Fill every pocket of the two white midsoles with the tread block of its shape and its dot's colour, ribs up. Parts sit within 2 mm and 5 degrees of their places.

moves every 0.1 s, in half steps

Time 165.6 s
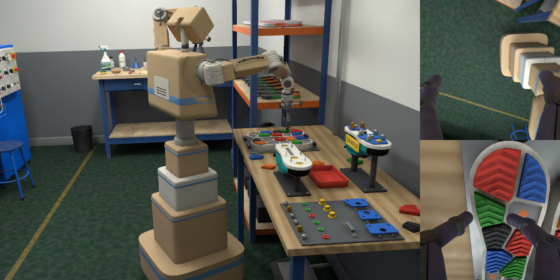C518 R598651766500600500504500400044t500469646i500530646e568559724 L479571868500600500549500413126t500575646i500426647e425505853

R500496498
Rt500512500i500488500
R498496496t500503499i500495499
Rt500513495i500480493
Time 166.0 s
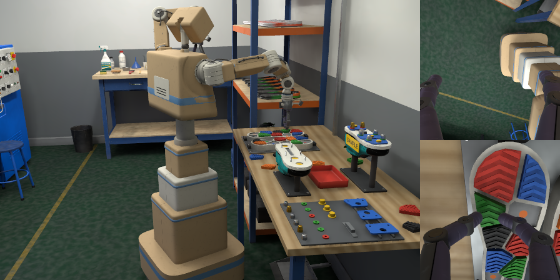C518 R598650766500600500504500400019t500482646i500518646e568559724 L479571868500600500549500413126t500575646i500426647e425505853

R500498496t500503499i500496499
R500500498t500511496i500484494
Rt500495502i500506503
R498500498t500503499i500493498
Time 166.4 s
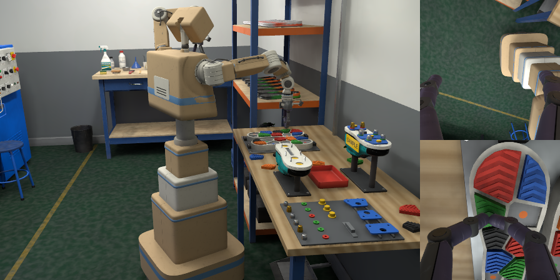C518 R599651766500600500504500400000t500490643i500506643e568560725 L479571868500600500549500413126t500575646i500426647e425505853

R498500496t500494503i500509504
R498506496
R498512496
R502512498
